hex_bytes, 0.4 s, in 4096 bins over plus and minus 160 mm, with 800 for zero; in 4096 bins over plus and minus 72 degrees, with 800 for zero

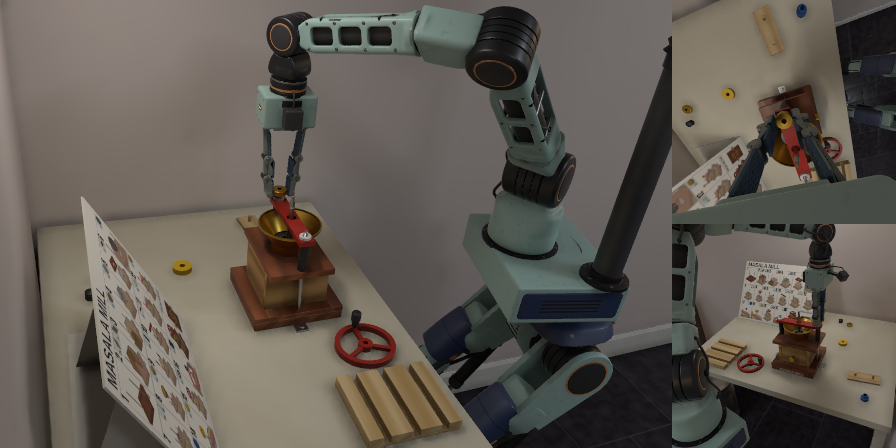R -41 573 1129, -1 100 0, 94 1 34, 28. Camera 783, 6 50 87, 99 -11 0

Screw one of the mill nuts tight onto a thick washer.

7F78058027F37FCDB3E04
